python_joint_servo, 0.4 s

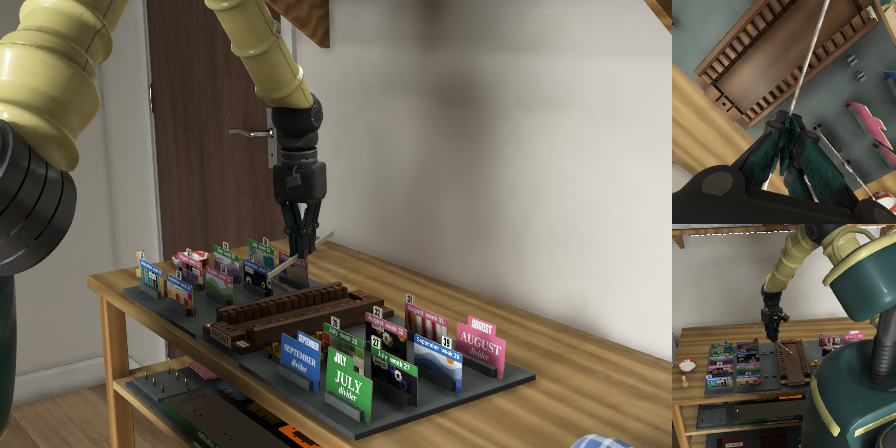R joints 138 -13 4 98 13 -37 -11, 773 -74 119, 3 1 -100, -22 98 0, 3. Torso joints 605. Camera -486 -1029 541, 80 56 -24, 57 -82 -2
arm.servo_j([2.402, -0.235, 0.063, 1.714, 0.219, -0.647, -0.185])
arm.gripper.move(0.003)
torso.move(0.605)

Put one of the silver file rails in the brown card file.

arm.servo_j([2.449, -0.230, 0.040, 1.824, 0.265, -0.588, 0.025])
arm.gripper.move(0.000)
torso.move(0.604)
